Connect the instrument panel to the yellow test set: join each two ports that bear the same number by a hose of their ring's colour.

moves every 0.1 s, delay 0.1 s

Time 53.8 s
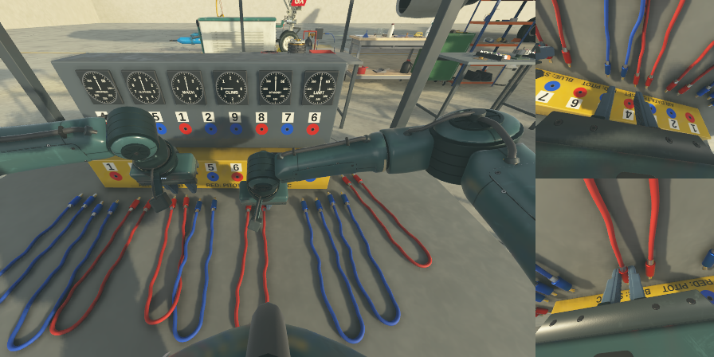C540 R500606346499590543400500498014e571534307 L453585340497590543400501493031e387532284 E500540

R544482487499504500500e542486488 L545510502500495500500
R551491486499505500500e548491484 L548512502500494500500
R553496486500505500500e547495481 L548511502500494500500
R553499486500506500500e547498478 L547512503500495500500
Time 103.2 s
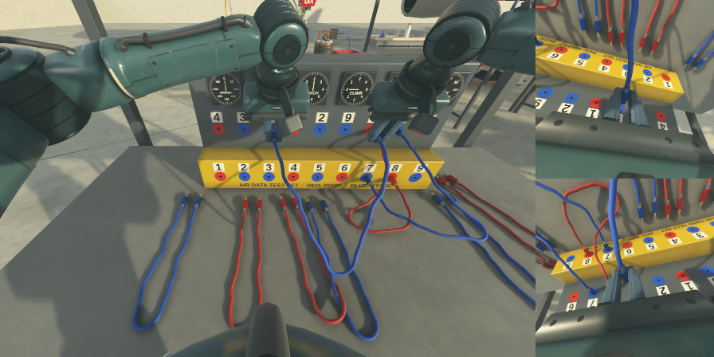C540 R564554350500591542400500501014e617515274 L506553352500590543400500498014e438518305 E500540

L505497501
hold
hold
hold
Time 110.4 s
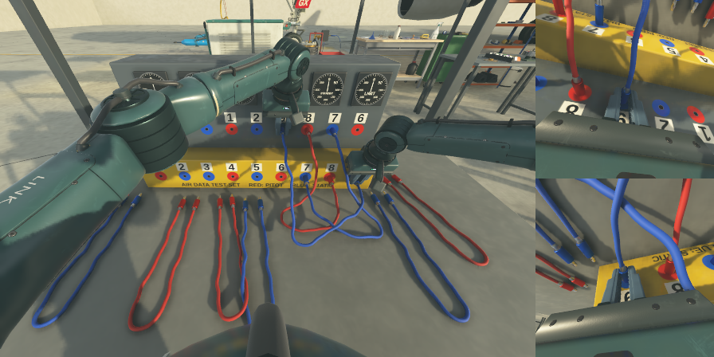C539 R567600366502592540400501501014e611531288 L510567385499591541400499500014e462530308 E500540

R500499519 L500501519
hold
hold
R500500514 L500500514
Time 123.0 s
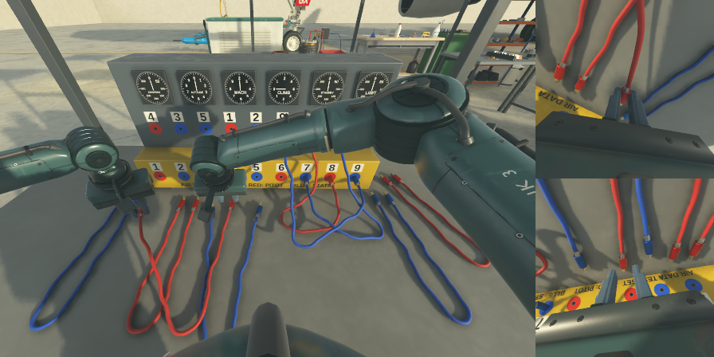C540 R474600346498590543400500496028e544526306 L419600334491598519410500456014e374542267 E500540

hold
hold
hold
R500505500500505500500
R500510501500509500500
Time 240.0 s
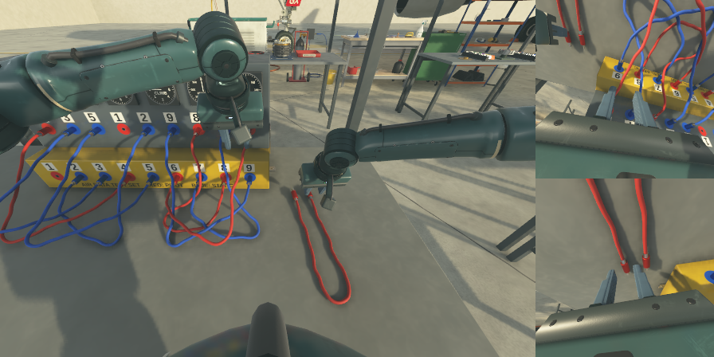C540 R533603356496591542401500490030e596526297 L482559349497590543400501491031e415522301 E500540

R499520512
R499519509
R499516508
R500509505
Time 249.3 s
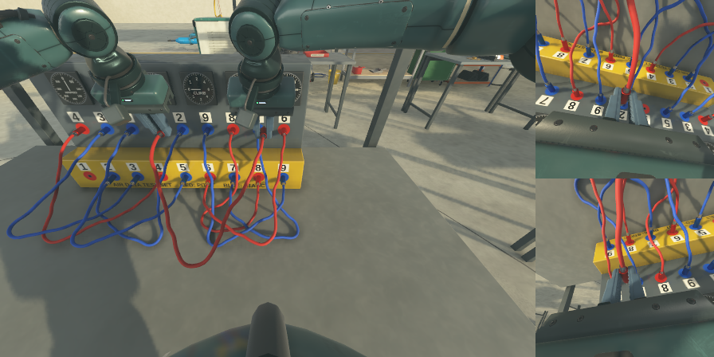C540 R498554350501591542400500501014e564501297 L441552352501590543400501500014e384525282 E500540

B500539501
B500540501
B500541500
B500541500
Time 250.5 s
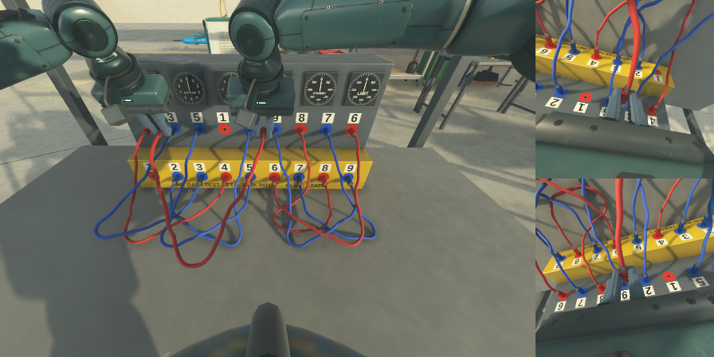C540 R498554350501591542400500501014e565501297 L441552352501590543400501500014e384525282 E500540

B501532500
B500530500
B500527500
B500524501
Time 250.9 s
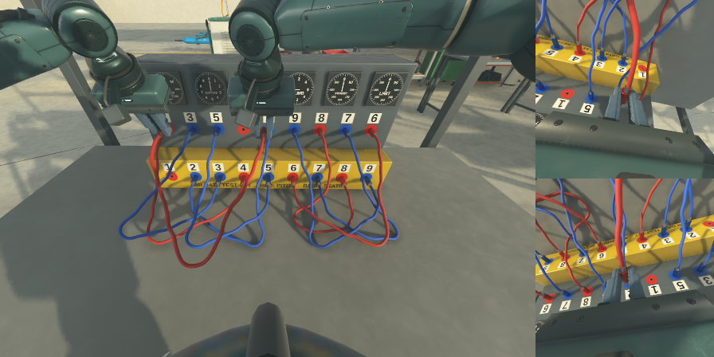C540 R498554350501591542400500501014e565501297 L441553352501590543400501500014e385525282 E500540

B500521501
B500519500
B500516500
B500513500
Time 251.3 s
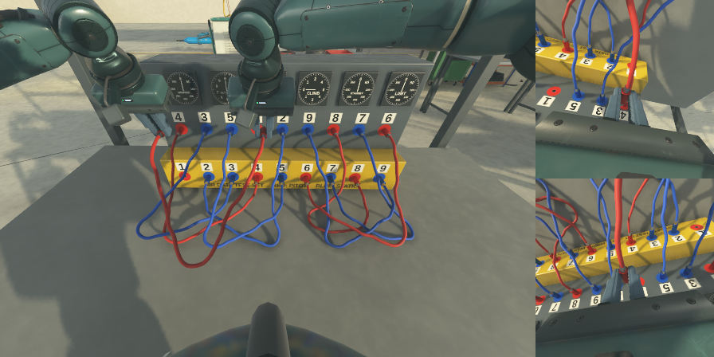C540 R498554350501591542400500501014e566501297 L441552352501590543400501500014e385525282 E500540

B500509500
B500506500
hold
hold
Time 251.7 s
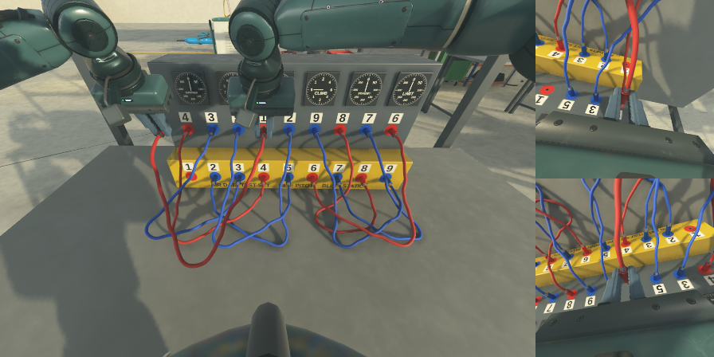C540 R498554350501591542400500501014e566501297 L441553352501590543400501500014e386525282 E500540

hold
hold
hold
R500505516 L490507494
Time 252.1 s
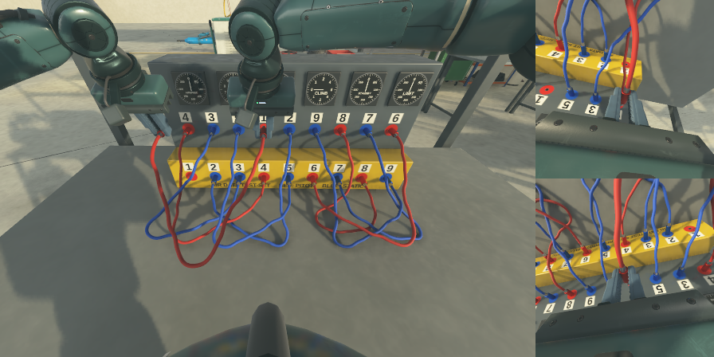C540 R498554350501591542400500501014e566501297 L441552352501590543400501500014e386525282 E500540

R499511534501500500500 L481516489500501500500
R498520545 L481532492499501500500
R498526544502500500500 L488543498
R500530532e487519509 L496550504
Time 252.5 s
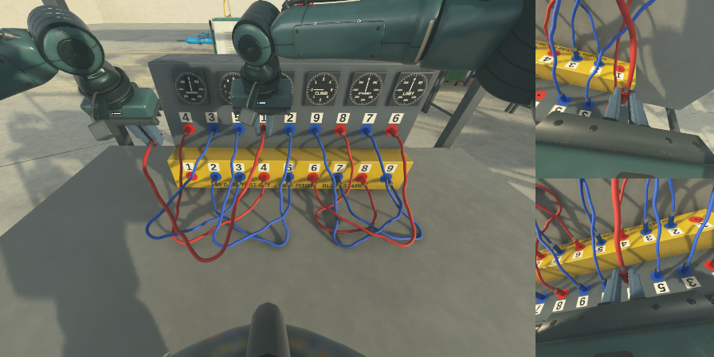C540 R498560364501590543400500502014e561509302 L435562349501590543400501501014e381532277 E500540

R500528518 L499551506
R499517507 L500550507e499516501
L501549507e501515503
L506545507e504513506
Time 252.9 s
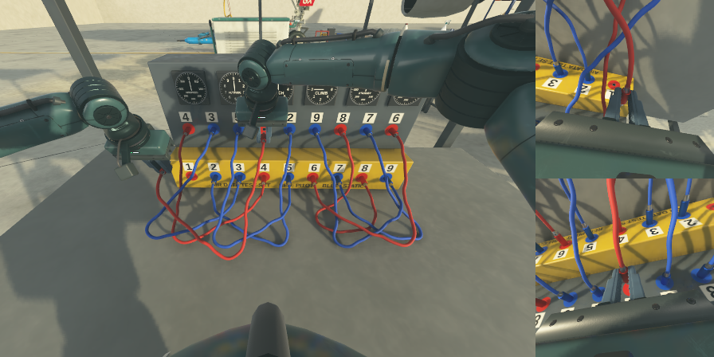C540 R497570371501590544400500502014e558513304 L434583352501591542400501501014e380539277 E500540

L510539506
L514528505
L515519504
L510509502
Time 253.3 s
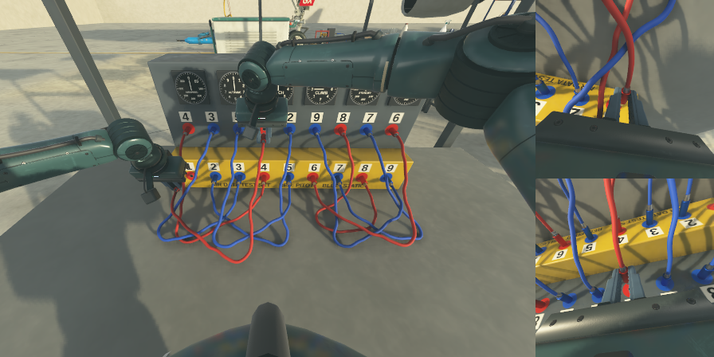C540 R497569371501590544400500502014e558513304 L438597354501591542400500501014e384543281 E500540

hold
L500500500
hold
L500500500
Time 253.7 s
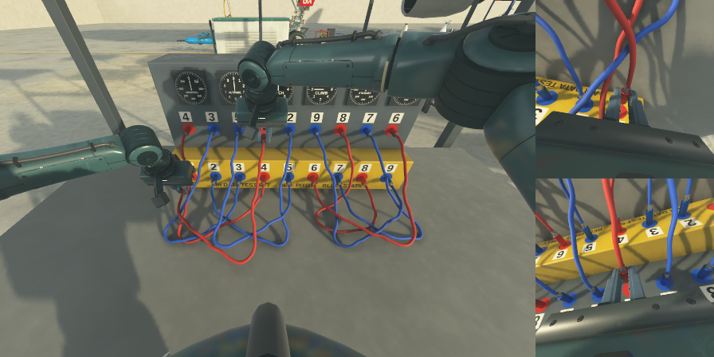C540 R497569371501590544400500502014e558513304 L440599355501591542400501501014e384543282 E500540

hold
R500501503 L500500503
R501501509 L501501508501500500500
R501501512 L501501512
R500501512 L501500512
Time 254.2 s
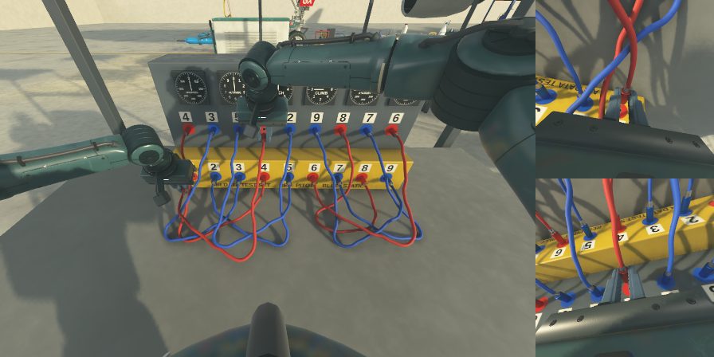C540 R498569374501590544400500502014e557514304 L440599358501590543400500501014e385544283 E500540

R499500510 L500500510
R500499509 L500500509
R500499507 L500500507
R500500506 L500500506
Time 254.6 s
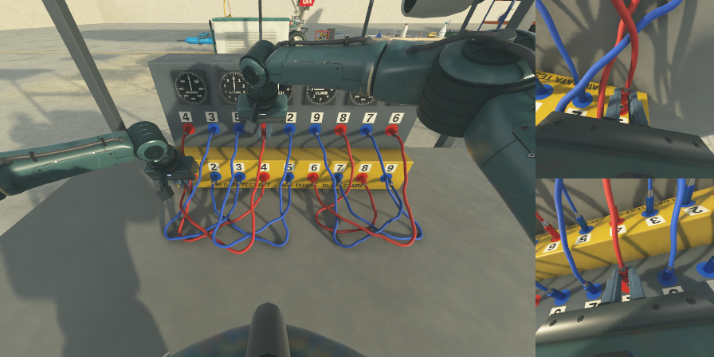C540 R498569377501590544400500502014e555516305 L440599361501590543400501501014e387544285 E500540

R500500505 L500500505
R500500505 L500500505
R500500505 L500500506
R500500506 L500501506
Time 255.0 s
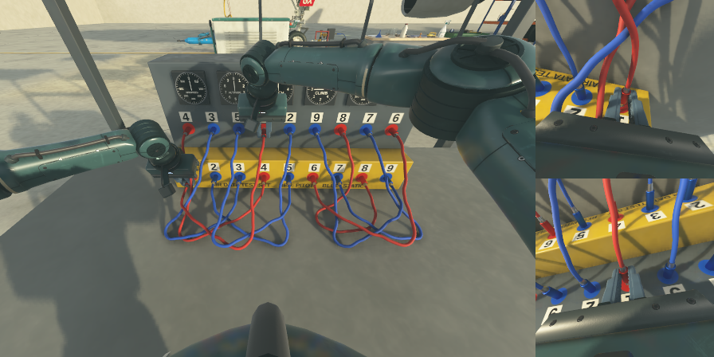C539 R498570379501590543400500502014e553517305 L440599363501590543400500501014e388544286 E500540

R500499506 L501501505
L501501505
hold
hold
R500500508 L501501508
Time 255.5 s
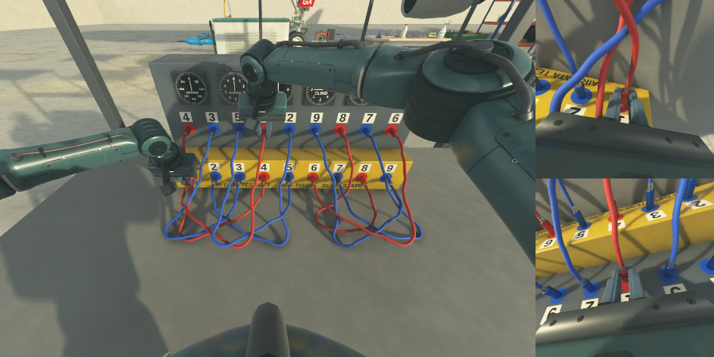C539 R498570380501590543400501502014e552518306 L440599364500590543400500501014e388544287 E500540

R500500512 L501501511
R500500514 L501501513
R500500513 L501501512
R500500515 L501501515
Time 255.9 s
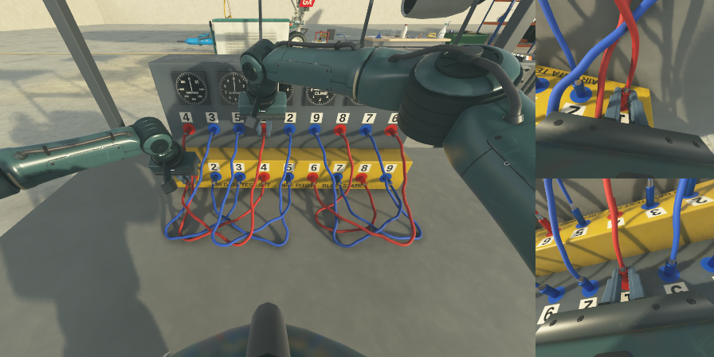C539 R498570382502591542400501502014e549520307 L440599366500591542400500501014e390544289 E500540

R500500517 L501502516
R500500518 L501502518
R500500520 L501502519
R500500521 L501502520e505496505
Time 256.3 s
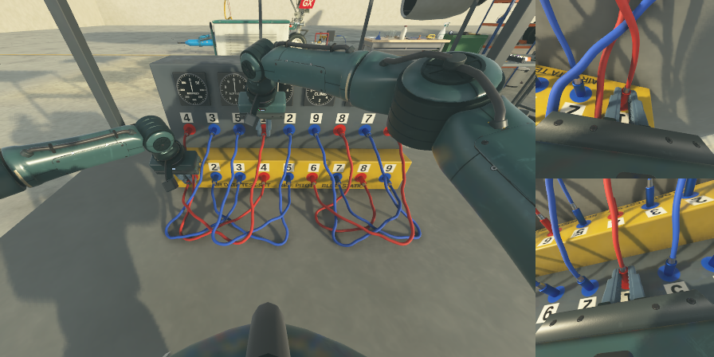C539 R498570383502592540400501502014e547521307 L440599368500591541400500500014e391545291 E500540

R500500520e495500500 L501502518e503497504
R500500519 L501502519
R500500520
L501502520
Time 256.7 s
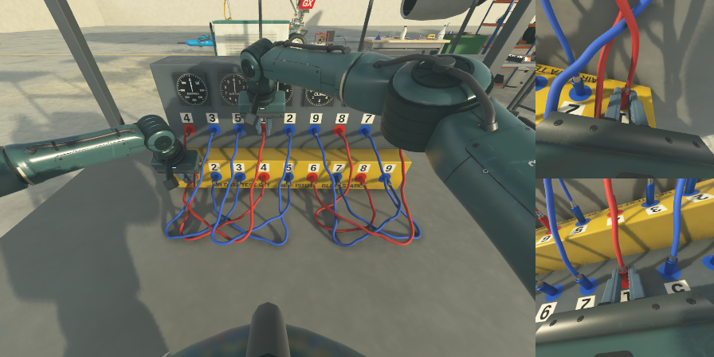C539 R498570384502592540400502502014e545522308 L440599368500591541400500501014e391544292 E500540

hold
hold
hold
R500500514 L501501514
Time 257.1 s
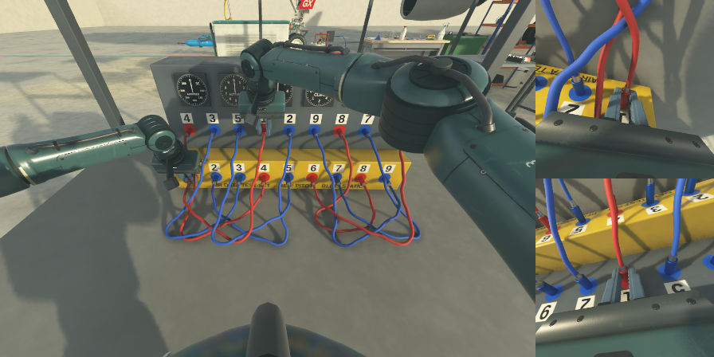C539 R498570385502592539400502502014e545522308 L440599369500592540400500501014e391544292 E500540

R500500509 L501501508
R500500504 L501501503
R500500500504499501514 L501501500503500499514
R500500500 L501501499
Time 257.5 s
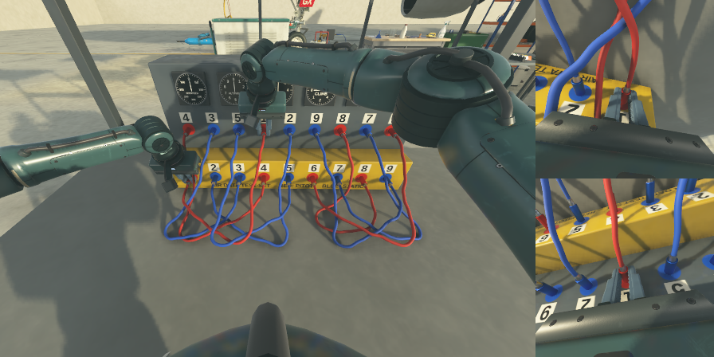C540 R498570382501590543400501502017e550519305 L440599366501591542400500501019e390544288 E500540

hold
hold
hold
hold
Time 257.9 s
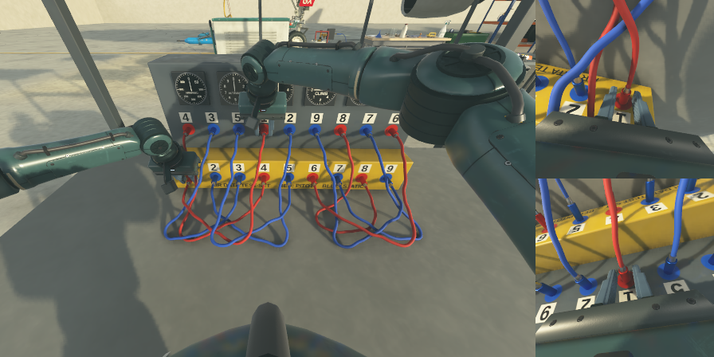C540 R498570382501590544400500501028e551519305 L440599366501590543400501501028e389544287 E500540

hold
R501486494 L500485498
R503472487 L500469497
R510462479 L500453496
R517463473499500500500e528471488 L500448495e499477498
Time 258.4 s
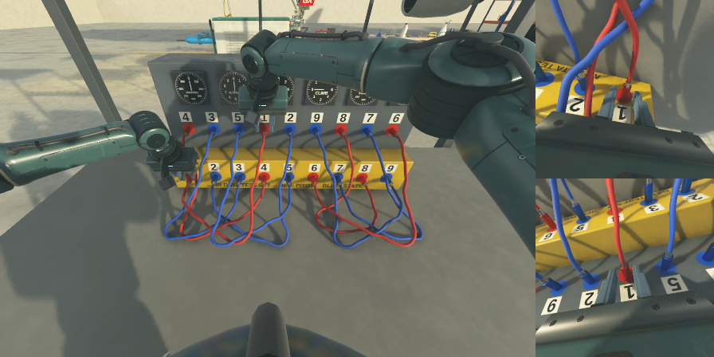C540 R499562379501590544400500501028e556513304 L440592365501590543400501501028e388540287 E500540

R525469468 L499444496
R531476465 L499443495
R535482463 L500444492
R537485463499501500500 L501446488
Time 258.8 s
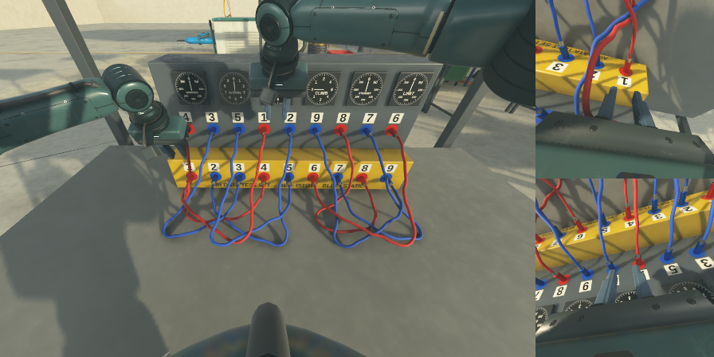C540 R509550366501590544400500501028e573503297 L440569362501590543400501501028e388531285 E500540

R538487463e544488478 L501450480500500501500
R538487463e543490475 L500455472
R537487463499500500500e542494474 L498462463
R537487463e540497473 L498468457
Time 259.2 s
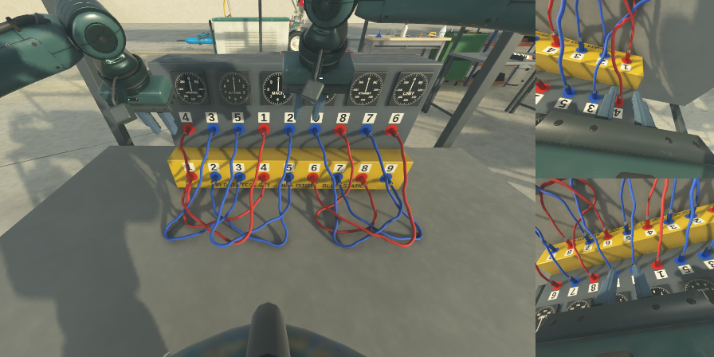C540 R525544350501590544400500502028e591499287 L440549353500590544400500501028e386524282 E500540

R537487463 L498472454499500500500
R537487463 L499475454e489489481
R537487464498500500500 L499475454e492487482
R537487464 L499476455
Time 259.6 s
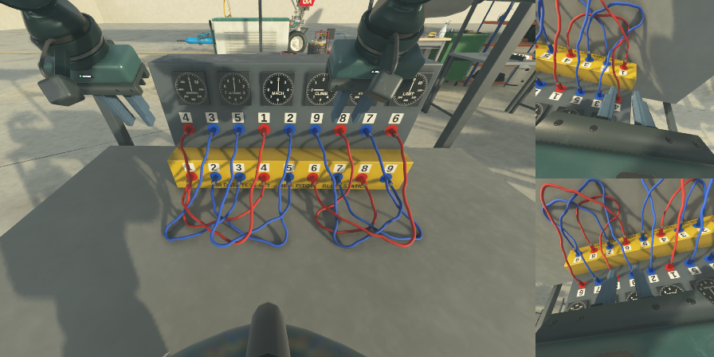C540 R540538335501590544400500502028e607500274 L440537334501590543400500501028e382519274 E500540

R537487464 L499479462
R535488465 L499485471
R530490471 L500492484
R522492479
